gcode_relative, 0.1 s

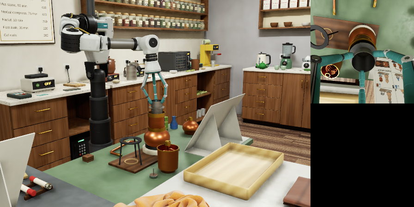R 587 -136 993, 10 2 -99, 38 92 6, 52, tips 0 -30 198, 30 16 199, -29 16 199. Base. Camera 1516 -1332 1292, -60 77 -20, 79 61 -1

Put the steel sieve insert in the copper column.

G91 G1 X0.1 Y-0.1 Z-5.4 A0.0 B0.0 C0.0 S36.8
